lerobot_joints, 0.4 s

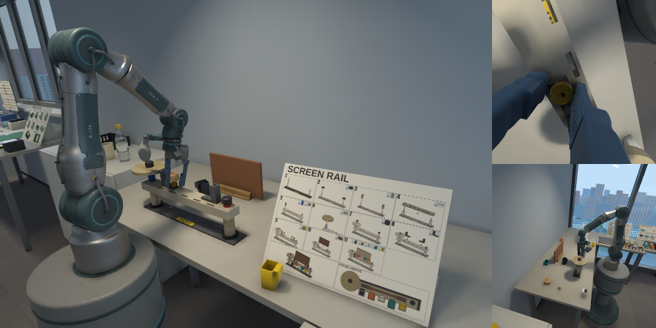R joints -22 4 130 10 54 -49, 325 159 138, -18 8 -98, -89 42 20, 33. Torso joints 63. Base. Camera -81 -910 588, 55 77 -34, 80 -60 -7
{"j1.pos": -22.2, "j2.pos": 3.7, "j3.pos": 130.0, "j4.pos": 10.2, "j5.pos": 54.4, "j6.pos": -49.0, "grip.pos": 37, "t1.pos": 63.4, "forward.pos": 0.0, "left.pos": 0.0, "turn_left.pos": 0.0}

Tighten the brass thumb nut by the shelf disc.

{"j1.pos": -20.6, "j2.pos": 0.6, "j3.pos": 133.8, "j4.pos": 15.5, "j5.pos": 46.8, "j6.pos": -11.1, "grip.pos": 15, "t1.pos": 63.4, "forward.pos": 0.0, "left.pos": -0.1, "turn_left.pos": 0.0}
